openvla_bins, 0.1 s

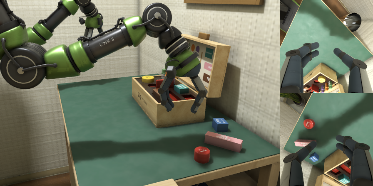R 114 35 700, 3 94 33, -91 -11 41, 49, tips 0 -34 145, 12 32 147, -12 32 147. L -205 -214 1196, 0 94 34, 58 -28 77, 36, tips 0 27 145, 12 -26 146, -12 -26 146. Base. Camera 397, 0 -94 -34

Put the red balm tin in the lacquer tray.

133 135 122 128 131 129 99 128 128 128 128 128 128 128 128 128 128 128 128 128 128 128 74 128 128 128 128 128 128 128 128 128 128 128 128
